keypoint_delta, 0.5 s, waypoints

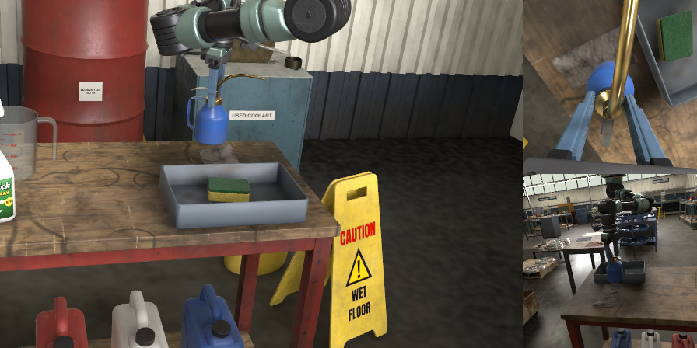R -51 546 1585, 0 100 0, -25 0 -97, 39. Camera 731, 5 42 91, 99 -12 0

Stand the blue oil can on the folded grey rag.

R533546530489499464509499540
